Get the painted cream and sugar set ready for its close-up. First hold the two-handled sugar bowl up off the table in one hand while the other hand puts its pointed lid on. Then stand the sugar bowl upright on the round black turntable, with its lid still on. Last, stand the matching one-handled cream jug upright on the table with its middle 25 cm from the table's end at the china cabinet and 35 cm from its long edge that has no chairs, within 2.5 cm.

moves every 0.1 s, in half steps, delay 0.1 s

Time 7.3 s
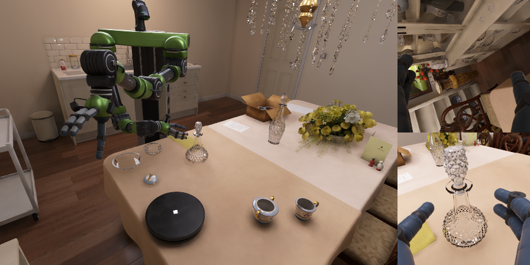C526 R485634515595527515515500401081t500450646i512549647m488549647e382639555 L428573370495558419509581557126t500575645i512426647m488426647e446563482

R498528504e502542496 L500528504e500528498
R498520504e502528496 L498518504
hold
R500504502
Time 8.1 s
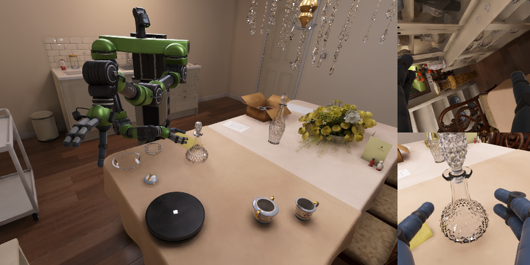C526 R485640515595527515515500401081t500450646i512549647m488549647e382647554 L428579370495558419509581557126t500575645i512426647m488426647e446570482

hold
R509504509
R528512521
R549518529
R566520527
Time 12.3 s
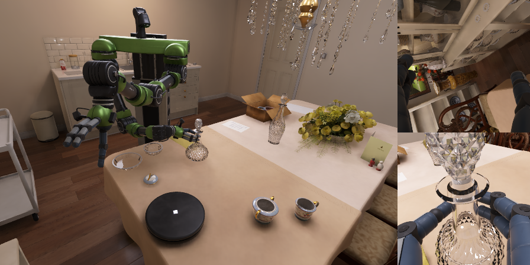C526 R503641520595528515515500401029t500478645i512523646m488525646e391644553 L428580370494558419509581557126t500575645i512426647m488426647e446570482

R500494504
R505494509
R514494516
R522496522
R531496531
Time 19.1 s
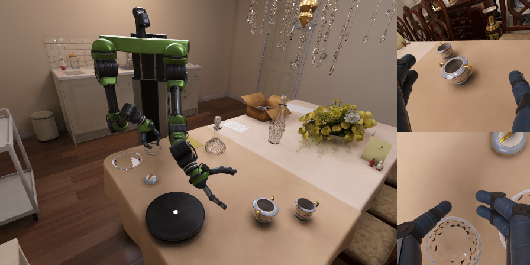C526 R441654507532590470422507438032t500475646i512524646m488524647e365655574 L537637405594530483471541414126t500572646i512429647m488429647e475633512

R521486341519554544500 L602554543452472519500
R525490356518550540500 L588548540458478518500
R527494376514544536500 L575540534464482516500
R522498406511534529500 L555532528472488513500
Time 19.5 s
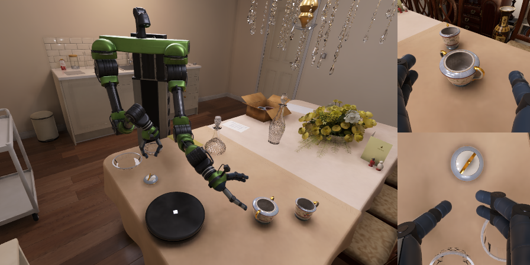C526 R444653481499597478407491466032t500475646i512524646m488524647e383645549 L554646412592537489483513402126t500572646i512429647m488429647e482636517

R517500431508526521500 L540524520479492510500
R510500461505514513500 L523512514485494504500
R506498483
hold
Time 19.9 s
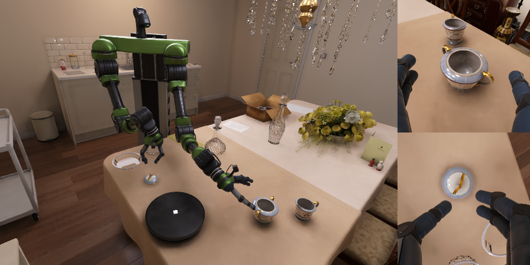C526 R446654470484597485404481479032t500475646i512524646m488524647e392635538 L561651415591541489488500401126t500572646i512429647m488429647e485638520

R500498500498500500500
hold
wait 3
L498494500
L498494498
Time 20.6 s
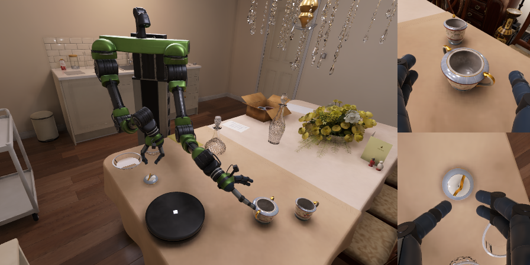C526 R446653469484597484404480479032t500475646i512524646m488524647e393635537 L561651415591541490489500401126t500572646i512429647m488429647e485638520

hold
hold
hold
L496542498500504500500t500503500i500497500m500497500
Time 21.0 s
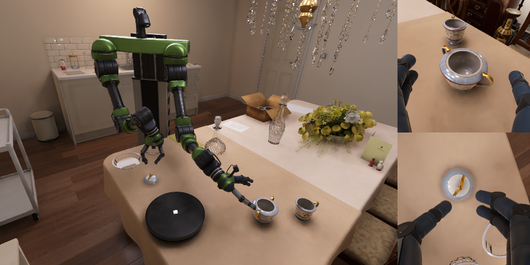C526 R446654469484597484404480479032t500475646i512524646m488524647e393635537 L561650415591541490489500401126t500572646i512429647m488429647e485637520

L497582494500506500500
L515596494
L537576492
L549554493
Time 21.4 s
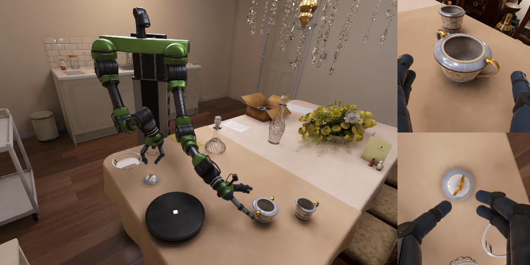C526 R446654469484597484404481479032t500475646i512524646m488524647e393635537 L563663413591541488487500401126t500575646i512426646m488426646e485637520

L545540495
L532526497
L520516500
L509506507
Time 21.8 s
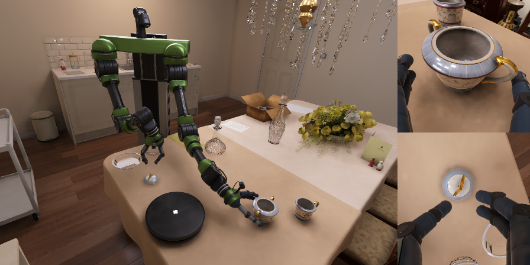C526 R446653469484597484404480479032t500475646i512524646m488524647e393635537 L570670412590541487486500401126t500575646i512426647m488426647e490633516

L504500517
L495498528
L486496539
L481496546
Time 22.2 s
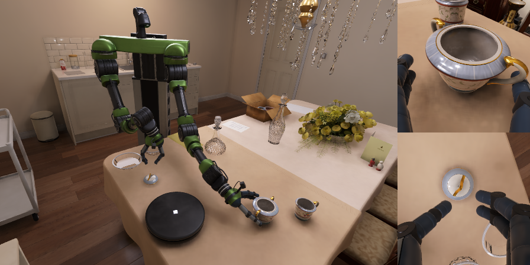C526 R446654469484597484404480479032t500475646i512524646m488524647e393635537 L571671415590541487486500401126t500576646i512426647m488426647e490634518

L481496548
L483496548t500499499
L485496549
L487496547
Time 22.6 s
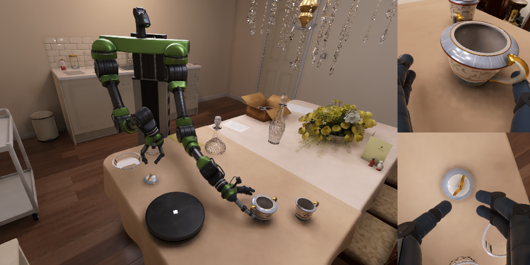C526 R446653469484597484404480479032t500475646i512524646m488524647e393635537 L568671422590541487486500401126t500575645i512426647m488426647e487641526

L489496543
L492490519
L495478493
L497452472t500500501
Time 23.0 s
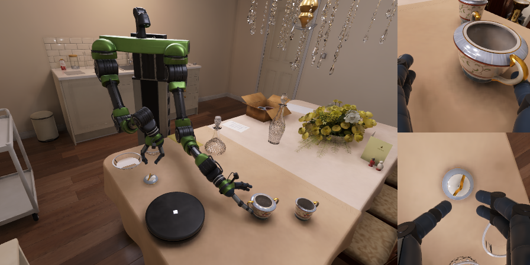C526 R446653470484597484404480479032t500475646i512524646m488524647e393635537 L566670428590541487486500401126t500575645i512426647m488426647e484645533

L500432462
L500422458
L502426460
L501448472
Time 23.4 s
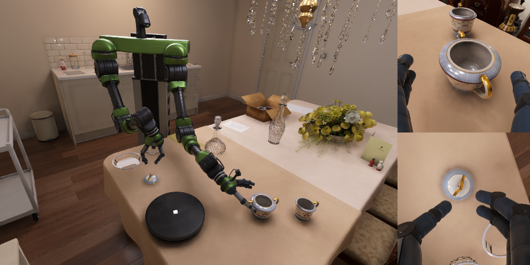C526 R446653469484597484404480479032t500475646i512524646m488524647e393635537 L566660421590541487486500401126t500575646i512426647m488426647e485642527

hold
hold
hold
R498518498t500501500 L510514501500498500500t500498500i500501500m500501500
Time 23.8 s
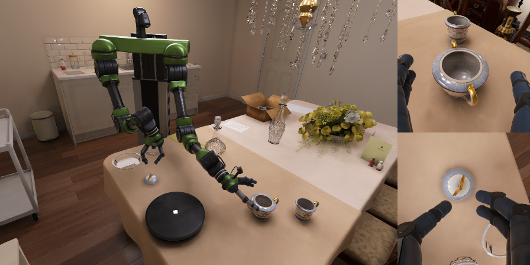C526 R446653469484597484404480479032t500475646i512524646m488524647e393635537 L566655418590541487486500401126t500575646i512426647m488426647e487639523

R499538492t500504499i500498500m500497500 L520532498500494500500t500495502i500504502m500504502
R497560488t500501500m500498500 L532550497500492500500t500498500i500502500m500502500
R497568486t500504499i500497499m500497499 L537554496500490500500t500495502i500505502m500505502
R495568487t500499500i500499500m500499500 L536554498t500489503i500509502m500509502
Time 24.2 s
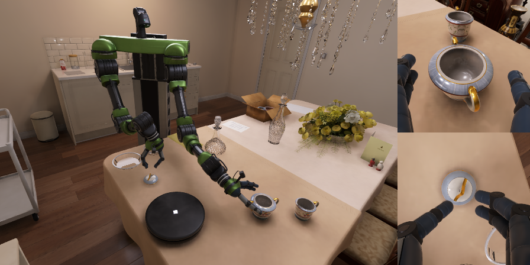C526 R446661468484597484404480479029t500477645i512523646m488523647e392635538 L570661418591541490490500401125t500571647i512429647m488429647e488638521

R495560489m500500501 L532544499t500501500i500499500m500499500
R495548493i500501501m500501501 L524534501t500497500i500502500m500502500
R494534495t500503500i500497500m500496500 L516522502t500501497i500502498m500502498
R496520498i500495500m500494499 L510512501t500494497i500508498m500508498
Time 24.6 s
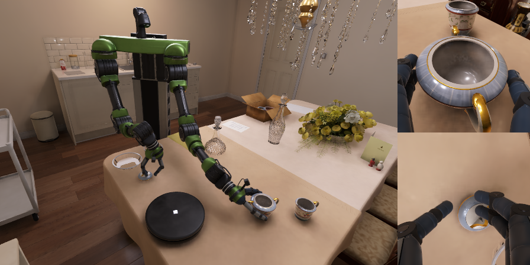C526 R446671466483597484404480479029t500477645i512522647m488522647e390637539 L576669417591541493492500400117t500567648i512433648m488433648e491634518

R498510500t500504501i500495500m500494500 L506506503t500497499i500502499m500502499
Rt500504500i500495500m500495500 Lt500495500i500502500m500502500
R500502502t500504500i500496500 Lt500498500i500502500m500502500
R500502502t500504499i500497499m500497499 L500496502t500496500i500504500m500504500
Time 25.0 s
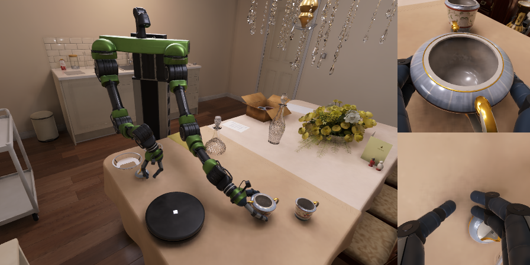C526 R446673465484597484404480479018t500481645i512517647m488516647e390637539 L577671417591541493492500400107t500562646i512438647m488438647e492633517

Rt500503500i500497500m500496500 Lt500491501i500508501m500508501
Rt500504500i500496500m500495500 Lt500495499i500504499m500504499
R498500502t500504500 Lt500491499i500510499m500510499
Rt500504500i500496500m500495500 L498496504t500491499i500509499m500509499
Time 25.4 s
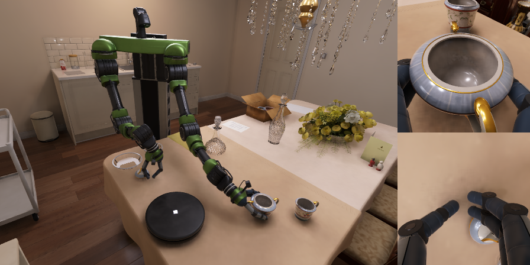C526 R446673465484597484404480479009t500486645i512513646m488512647e390637539 L577671417591541493492500400093t500554646i512445647m488445647e493632517

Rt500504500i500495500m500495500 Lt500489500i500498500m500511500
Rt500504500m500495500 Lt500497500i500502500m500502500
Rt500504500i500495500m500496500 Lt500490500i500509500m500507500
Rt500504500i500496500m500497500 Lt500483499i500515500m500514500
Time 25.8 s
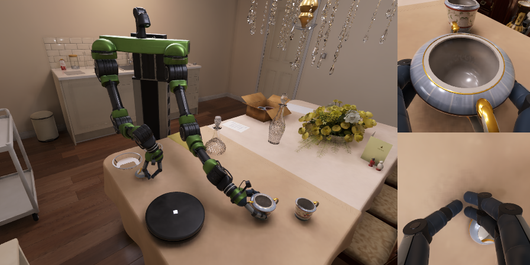C526 R446674465484597484404480479000t500491645i512508646m488506647e390637539 L577671417591541493492500400086t500551645i512447647m488448646e493633517

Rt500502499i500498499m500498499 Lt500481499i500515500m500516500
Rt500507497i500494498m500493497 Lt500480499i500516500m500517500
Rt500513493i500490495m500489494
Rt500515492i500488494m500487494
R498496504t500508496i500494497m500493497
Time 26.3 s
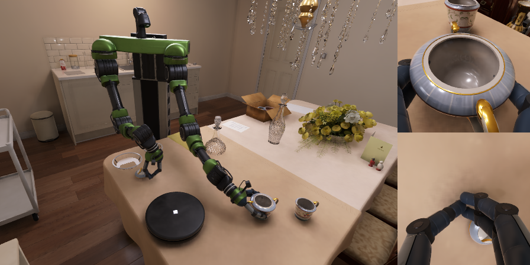C526 R446674465484597484404480479000t500496643i512503645m488502645e390637539 L577671417591541493492500400084t500550645i512448646m488449646e493633517

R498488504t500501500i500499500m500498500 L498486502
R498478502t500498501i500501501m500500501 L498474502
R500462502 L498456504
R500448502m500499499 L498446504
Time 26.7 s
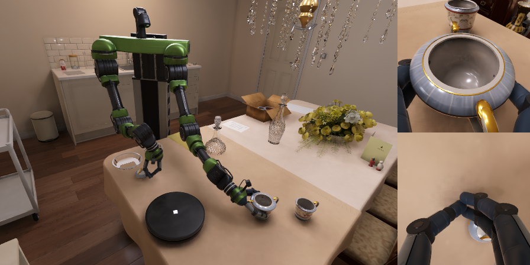C526 R446672465484597484404480479000t500495644i512504646m488503646e390637539 L577669417591541493492500400084t500550645i512448646m488449646e492633517

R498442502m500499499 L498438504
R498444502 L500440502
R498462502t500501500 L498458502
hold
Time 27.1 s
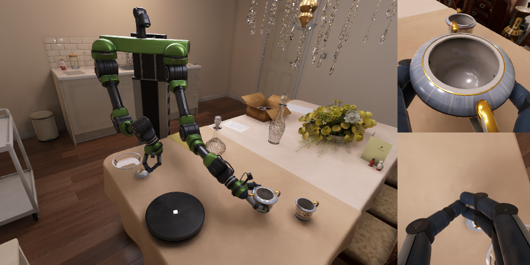C526 R446662465484597484404481479000t500494644i512504646m488503646e391636537 L577660417591541492492500400084t500550645i512448646m488449646e492634518

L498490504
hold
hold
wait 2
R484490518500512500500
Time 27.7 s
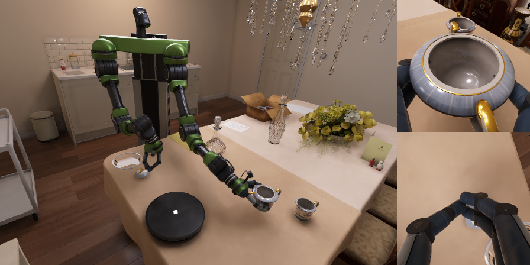C526 R446661465484597484404480479000t500494644i512504646m488503646e391635537 L577658417591541493492500400084t500550645i512448646m488449646e492634518

R468480537500522500500t500496500i500505500m500504500
R452472557500534500500t500487501i500514501m500514501
R445468567500540500500t500483501i500517501m500519501
R447470565500540500500t500484501i500516501m500518501
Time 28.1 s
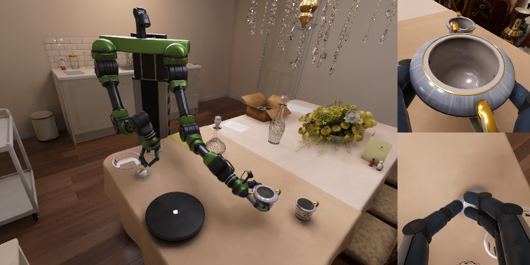C526 R441658471482597486402481492007t500487645i512511646m488510647e389638540 L577659417591541493492500400084t500550645i512448646m488449646e492634518

R454474553500534500500i500510500m500511500
R470484535500522500500
hold
hold
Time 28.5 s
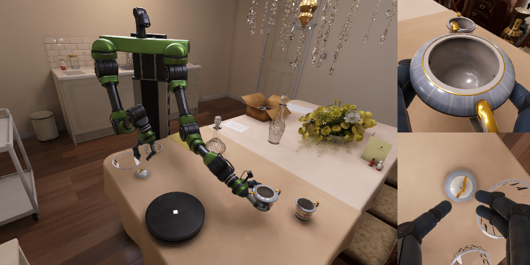C526 R434654480480597489402481510032t500475646i512524647m488524647e385643546 L577658417591541493492500400084t500550645i512448646m488449646e492634518

hold
hold
R496516498500496500500t500503499i500498499m500498499
R492534495500494500500t500506498i500495499m500495499
R489556491500490500500t500502500i500498500m500498500
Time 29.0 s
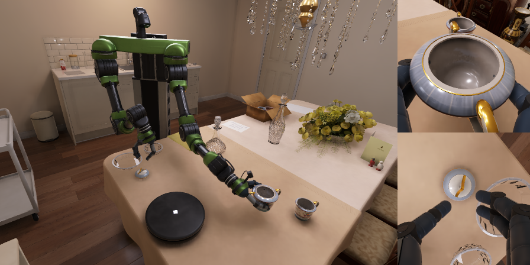C526 R433655480480597490402481510032t500475646i512524647m488524647e385643547 L577658417591541493492500400084t500550645i512448646m488449646e492634518

R489566491500490500500t500505499i500496499m500496499
R489566491500492500500t500498501i500501501m500501501
R491560493500494500500
R493546493
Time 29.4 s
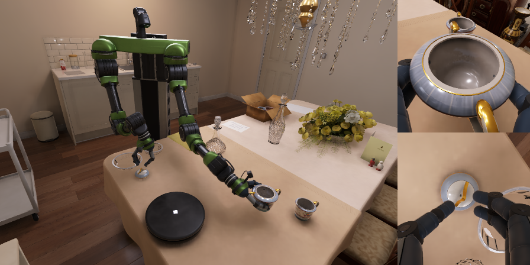C526 R432665478480597489402480505024t500479645i512520646m488521646e382645549 L577658417591541493492500400084t500550645i512448646m488449646e492634518

R494536495t500503500i500496500m500496500
R496520498t500505500i500494500m500494500
R496510500m500494500
R498504502t500504500i500496500m500495500
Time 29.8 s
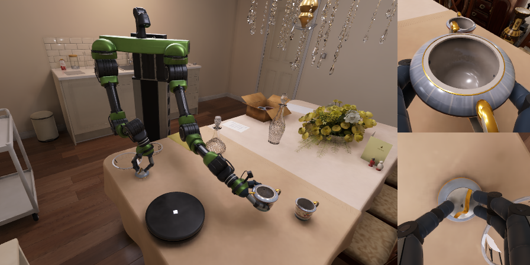C526 R431672477480597489402480503022t500480645i512519647m488519647e380646551 L577659417591541493492500400084t500550645i512448646m488449646e492634518

Rt500502499i500497499m500497499
R500502502t500507498i500494498m500494498
Rt500509497i500492497m500493497
Rt500512496i500491497m500491497
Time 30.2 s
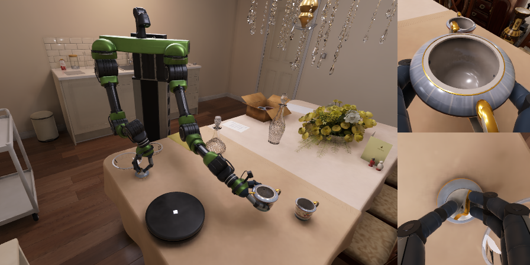C526 R431673477480597489402480503013t500484644i512514646m488514646e380647551 L577658417591541493492500400084t500550645i512448646m488449646e492634518

R498500502t500499502i500500501m500500501
Rt500494503i500500502m500504502
hold
Rt500496501i500498501m500503501
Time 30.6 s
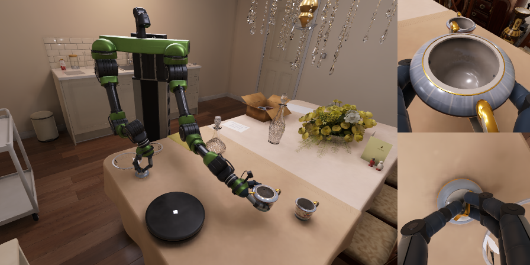C526 R431674476480597489402480503004t500488644i512509645m488511646e380647551 L577658417591541493492500400084t500550645i512448646m488449646e492634518

Ri500496501
Ri500496500
Rt500501500i500499499m500498499
Rt500507497i500495497m500493497
Rt500512495i500492496m500489496
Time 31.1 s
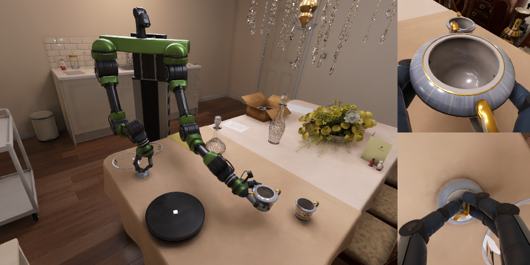C526 R431673476480597489402480503005t500487645i512506646m488513646e380647551 L577658417591541493492500400084t500550645i512448646m488449646e492634518

Rt500512495i500492496m500490496
Rm500492497
Ri500495498m500491497
hold
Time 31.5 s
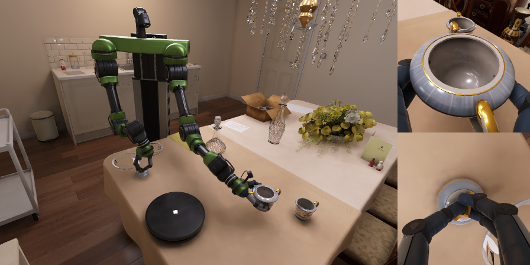C526 R431674476480597489402480503000t500493642i512501644m488509645e380647551 L577658417591541493492500400084t500550645i512448646m488449646e492634518

hold
Ri500495498
hold
R500496502
R500488502t500508497
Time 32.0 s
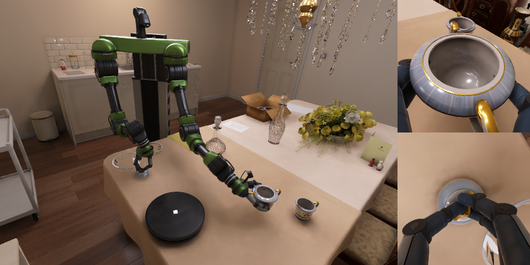C526 R431674476480597489402480503000t500493643i512501644m488508645e380647551 L577658417591541493492500400084t500550645i512448646m488449646e492634518

R498478502
R498462502m500490496
R498448502
R498442504i500495498
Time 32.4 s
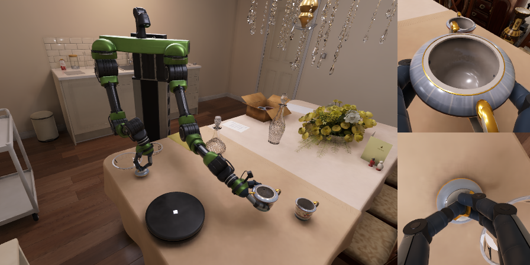C526 R431670476480597489402481503000t500493643i512501644m488508645e380646550 L577659417591541493492500400084t500550645i512448646m488449646e492634518

R498444504t500509496
R500462502
R500478502i500494497
hold
